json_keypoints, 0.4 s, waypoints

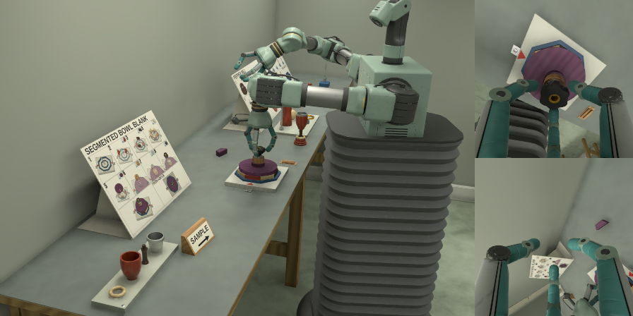R 524 -349 340, 81 11 -58, -57 40 -72, 52, tips 0 -34 146, 29 17 146, -30 17 146. L 446 -92 119, 0 0 -100, 73 -68 0, 54, tips 0 35 146, 31 -18 146, -30 -18 146. Base. Camera 426 1655 778, 5 -93 -37, -100 -6 1
{"right": {"points": [427.0, -362.5, 408.7, 544.6, -363.8, 365.6, 503.9, -334.7, 313.8], "thumb": [0.0, -33.9, 146.4], "index": [29.3, 16.8, 146.3], "middle": [-29.6, 17.4, 146.1]}, "left": {"points": [446.7, -91.7, 239.4, 473.3, -117.4, 119.4, 419.1, -66.7, 119.4], "thumb": [0.0, 34.9, 146.2], "index": [30.7, -17.9, 146.2], "middle": [-30.2, -17.5, 146.1]}, "base": [0.0, 0.0, 0.000]}

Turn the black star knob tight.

{"right": {"points": [427.1, -362.5, 409.0, 544.8, -363.9, 366.0, 504.0, -334.7, 314.0], "thumb": [0.0, -34.0, 146.4], "index": [29.5, 17.5, 146.2], "middle": [-30.0, 17.9, 146.1]}, "left": {"points": [446.6, -92.0, 239.5, 482.4, -81.7, 119.5, 410.9, -102.5, 119.5], "thumb": [0.0, 34.3, 146.1], "index": [30.9, -17.9, 146.2], "middle": [-30.1, -17.0, 146.0]}, "base": [0.1, 0.0, -0.001]}
